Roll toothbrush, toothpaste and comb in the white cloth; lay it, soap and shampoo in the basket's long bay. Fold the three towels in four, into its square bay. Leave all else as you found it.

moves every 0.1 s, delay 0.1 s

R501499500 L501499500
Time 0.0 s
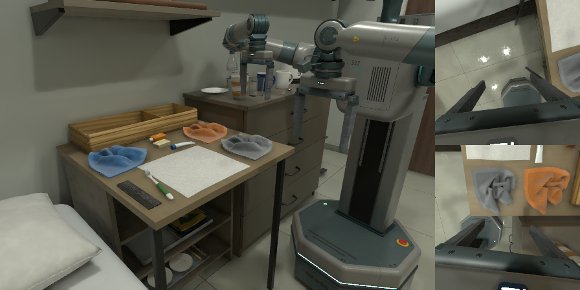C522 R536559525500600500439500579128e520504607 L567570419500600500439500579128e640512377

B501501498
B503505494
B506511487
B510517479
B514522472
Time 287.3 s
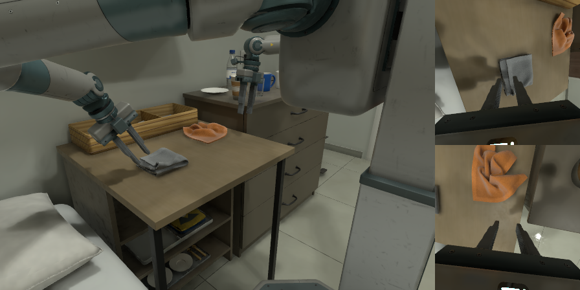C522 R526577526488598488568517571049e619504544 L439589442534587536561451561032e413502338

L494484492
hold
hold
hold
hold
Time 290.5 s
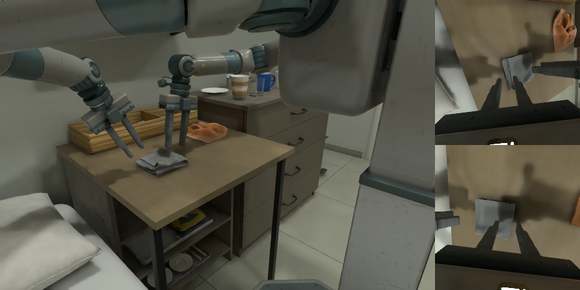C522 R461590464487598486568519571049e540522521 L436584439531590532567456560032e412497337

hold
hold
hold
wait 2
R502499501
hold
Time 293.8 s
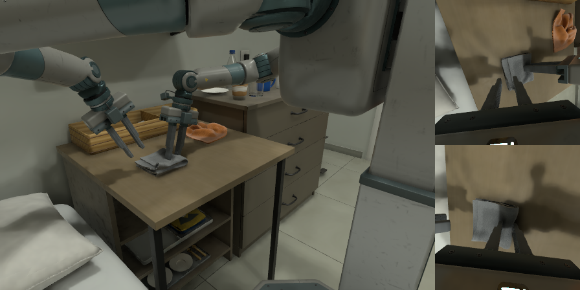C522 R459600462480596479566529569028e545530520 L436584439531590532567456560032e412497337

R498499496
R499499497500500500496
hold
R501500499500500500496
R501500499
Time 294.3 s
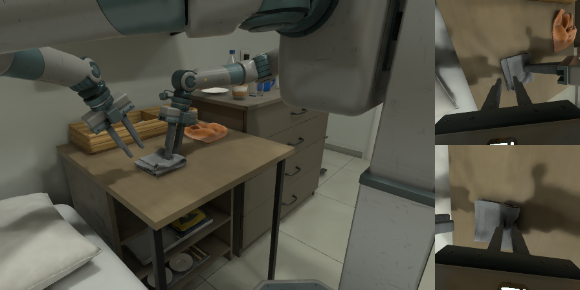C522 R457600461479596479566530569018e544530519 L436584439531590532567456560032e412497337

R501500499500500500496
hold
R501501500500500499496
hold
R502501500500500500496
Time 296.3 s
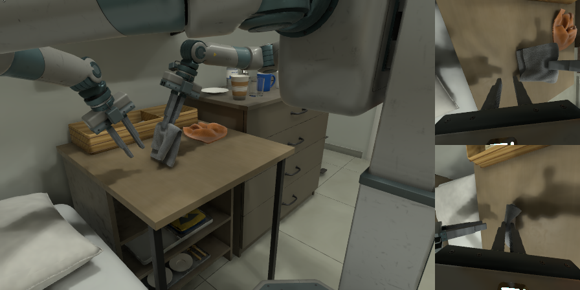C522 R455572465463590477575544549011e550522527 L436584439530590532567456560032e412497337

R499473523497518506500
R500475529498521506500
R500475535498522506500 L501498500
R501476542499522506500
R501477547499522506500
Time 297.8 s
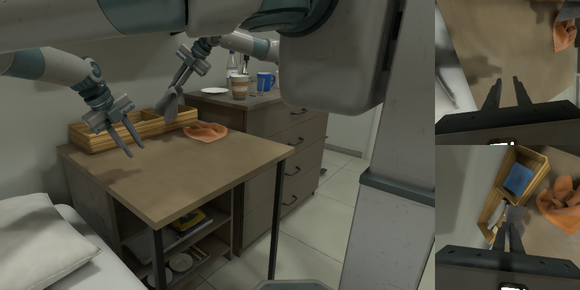C522 R453551523439576521572565476010e572518538 L436584439530590532567456560032e412497336

R495495556503518505500
R494495555503518505500
R491496552503518505500
R489497549502518505500
R486499546502516504500
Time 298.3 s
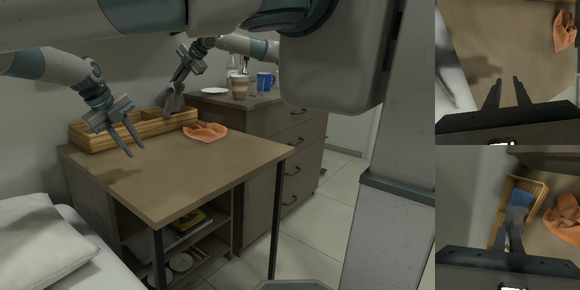C522 R450550543441572537561570463010e571518538 L436584439530590532567456560032e412497336

R483500545502512504500
R480503543502509503500
R479506542502507503500
R478509539502506502500
R479510535502506502500
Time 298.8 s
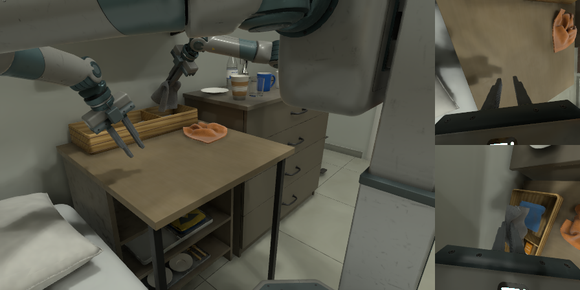C522 R442551562445569547552573455010e564518536 L436584439530590532567456560032e412497336

R479510529502505502500
R481510524
R483509519
R485509516
R487509514
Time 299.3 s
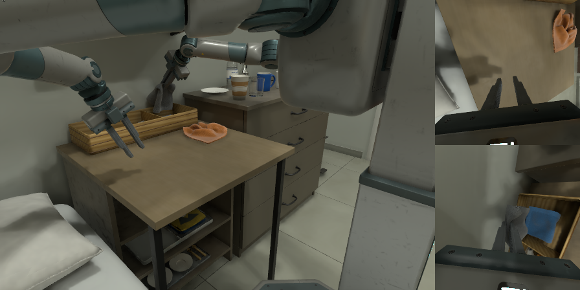C522 R432556574446567551549574454010e554518531 L436584439530590532567456560032e412497336

R489510512
R493508508
R497505504
hold
R501499500
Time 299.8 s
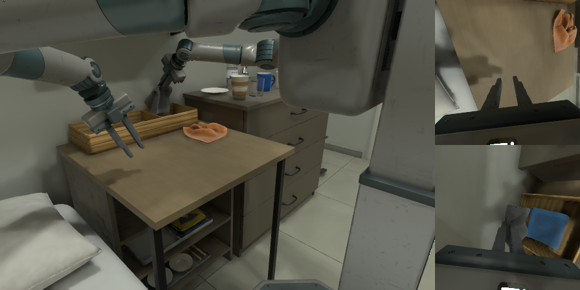C522 R429560577446567551548574454010e550518529 L436584439530590532567456560032e412497336

hold
hold
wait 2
R500504501
R499509502499500500500
R499515502499500499500
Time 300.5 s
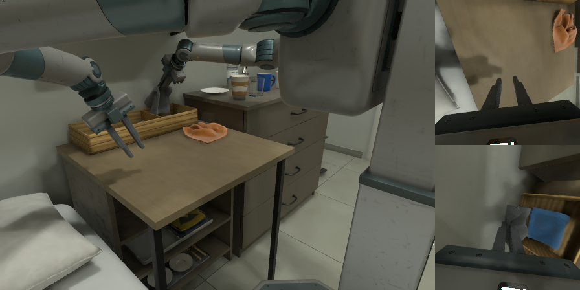C522 R428561578446567551549574454010e549518528 L436584439530590532567456560032e412497336

R500517501499500499500
R503520498499500499500
R506521495498500498500
R510519492497501497500
R513516489496501497500
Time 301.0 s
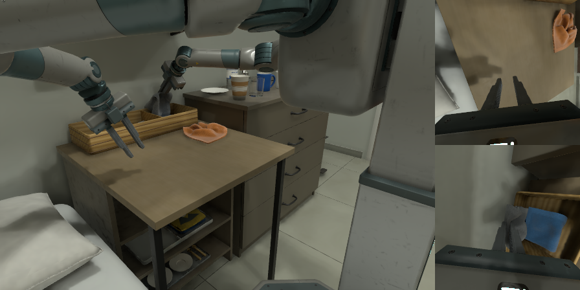C522 R429569577448570550551572452010e548521527 L436584439530590532567456560032e412497336

R515514487496500496500
R517513485495500496500
R518515484494500494500
R519518483493500493500
R518521483492500491500
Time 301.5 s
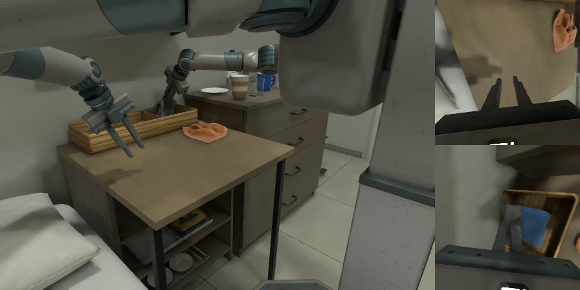C522 R435575572452575545554566448010e551523528 L436584439530590532567456560032e412497336

R517523484491500491500
R515522486492500492500
R514520488492500492500
R512518490493500493500
R511517491493500493500
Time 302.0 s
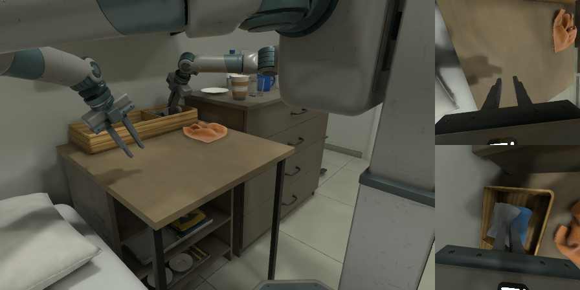C522 R441585565462586536562552441010e551524527 L436584439530590532567456560032e412497336

R510517491494500493500
R510516492494500493500
R510514492494500493500
R509511493494500494500
R506507494495500495500
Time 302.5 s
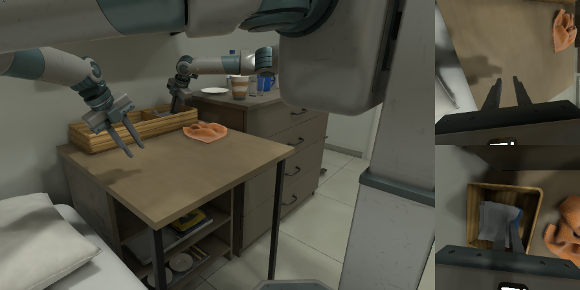C522 R444591562470591529566542437009e549525525 L436584439530590532567456560032e412497336

hold
hold
hold
hold
R502500499
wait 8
R502500499499500500510
R500499501500500500505
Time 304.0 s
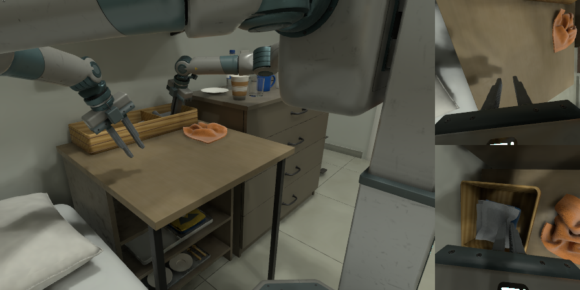C522 R445592562473593526567538436010e547524524 L436584439530590532567456560032e412497336

R498498503500500500511
R497495504
R497493503500500500516
R498488502
R500482501
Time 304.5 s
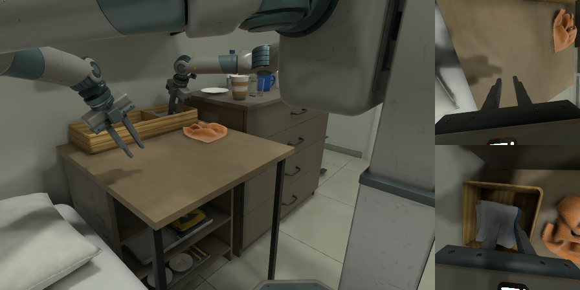C522 R444592563473593526567537436040e545523524 L436584439530590532567456560032e412497336

R503475499
R506470497
R509467494e508492508
R511466491500500500497e510494508
R513467490
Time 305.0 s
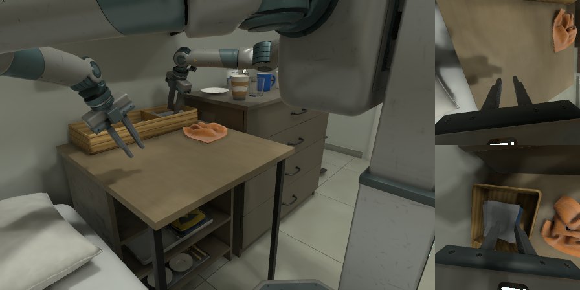C522 R445581562473593526567538436040e548519527 L436584439530590532567456560032e412497336

R514469490500500500497
R516471491
R516473492
R513481494
hold
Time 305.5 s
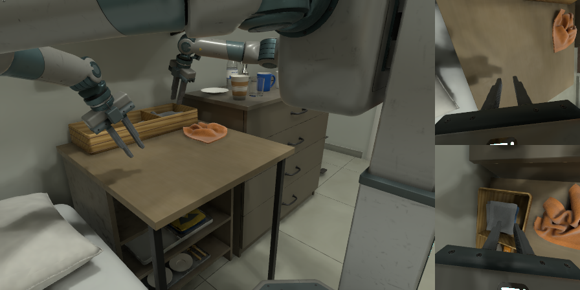C522 R450570558473592527567538436034e553517531 L436584439530590532567456560032e412497336

hold
R502499500
hold
hold
L512499511500507504500e497498520
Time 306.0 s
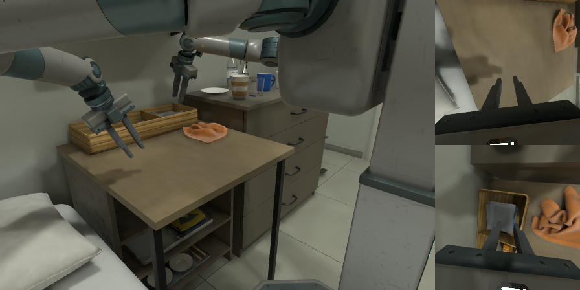C522 R452568557473593526567538436034e555516532 L436584439530590532567456560032e412497336

L523499523500514507500e495496537
L531499532500519510500
L532499534500520511500
L532498535500520511500
L532498535501521511500
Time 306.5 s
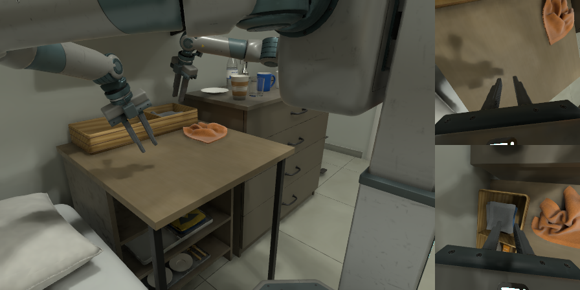C522 R452568558473593526567538436034e555516532 L447584451526593525584466542032e411496354

L532499535501521511500
L531499534501521511500e507495560
L531499534500520512500
L531499535500520512500
L531499535500521511500
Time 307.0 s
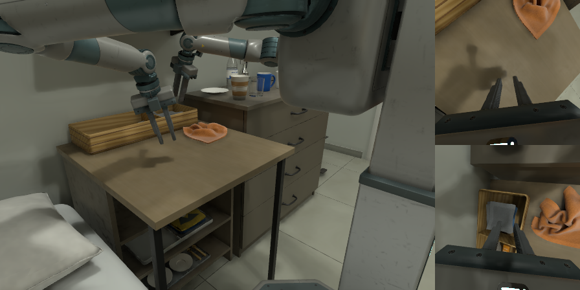C522 R452568557473593526567538436034e555516532 L458584464518596520596479518032e413494373

L530499535500521510500
L528500534499521510500
L528502534499521509500e523494556
L528504534498521508500e527496557
L527505535498521508500
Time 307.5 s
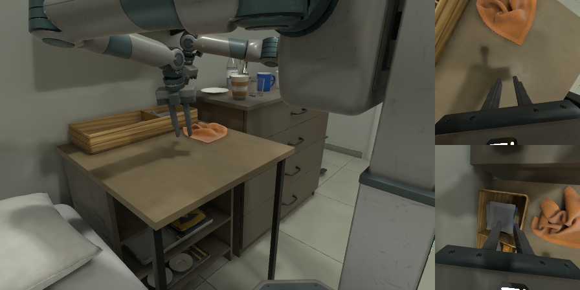C522 R452568557473593526567538436034e555516532 L470584478509599514599493488032e420492397

L527506536498522508500
L526507536498522509500
L525509534498522508500
L522509531498521508500
L518509526498521508500
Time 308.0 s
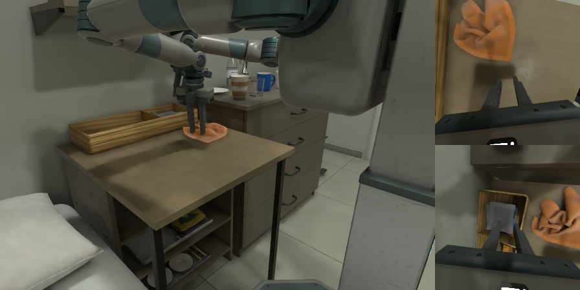C522 R452568558473593526567538436034e555516532 L481588495501600508589503455032e436493423

L516508522498520508500
L514509519499516506500
L512510517500511504500e523506522
L510511515500507502500
L509511513500506501500
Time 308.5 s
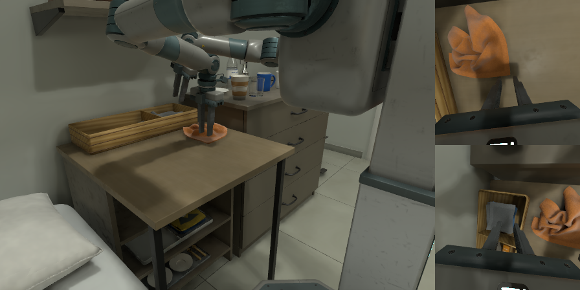C522 R452568558473593526567538436034e555516532 L487592503494600507577509437032e446494433

L508511510499506501500
L506510506499506501500
L503507503
hold
hold
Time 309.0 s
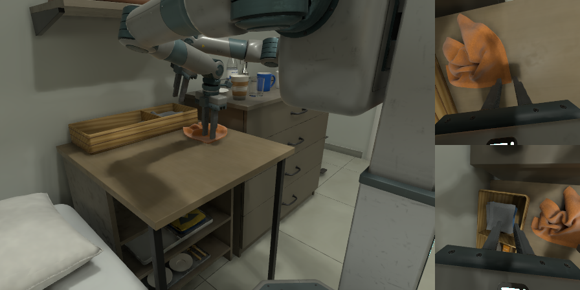C522 R452568558473593526567538436034e555516532 L489596507494600505572508431032e450497436

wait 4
L500499498
hold
hold
L500505498
L501511498
L502514498
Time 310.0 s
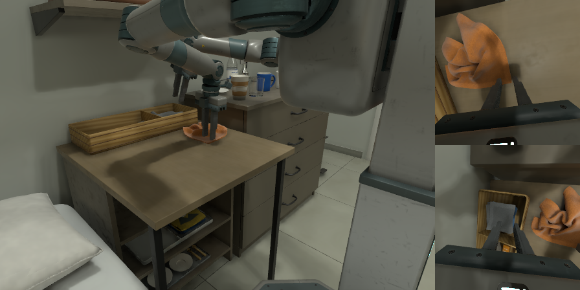C522 R452568558473593526567538436034e555516532 L489598506494600506572508431032e450498436

L501512499
L501508499
L500505499
hold
hold
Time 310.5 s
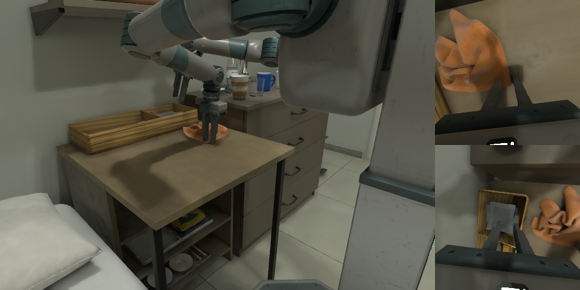C522 R452568558473593526567538436034e555516532 L489602506494600506572509431032e451501436

hold
L499500499500500500496
L498500500
L498500501500500500496
L497500501
L498500501500500500496
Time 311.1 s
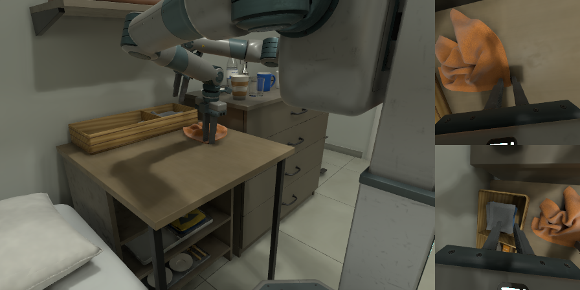C522 R452568558473593526567538436034e555516532 L489602507494600506572509431024e451501437

L497500501
L498500501500500500496
L497500501
L498500501500500500496
L497500501
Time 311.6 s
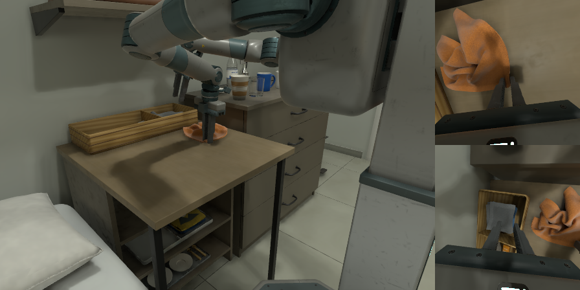C522 R452568558473593526567538436034e555516532 L488602508493600506572509431013e452501437

L498500501500500500497
L498500501
L499500500500500500497
hold
hold
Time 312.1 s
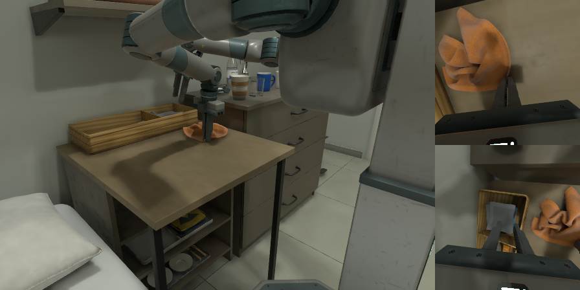C522 R452568558473593526567538436034e555516532 L487602509493600506572509431005e452502437

L499497496
L499494493500500500497
L499492488
L499492484
L497494478501500500506e485492488
L495496472e482493485
